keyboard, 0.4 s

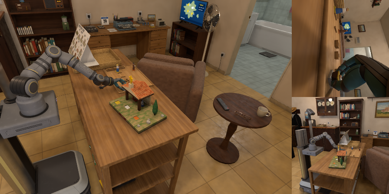R -139 725 1139, 68 73 -3, 36 -29 88, 17, tips 12 22 105, 18 51 105, 4 54 105. Base. Camera 752, 2 58 82, 100 -4 0

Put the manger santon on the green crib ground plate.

> r20 x15
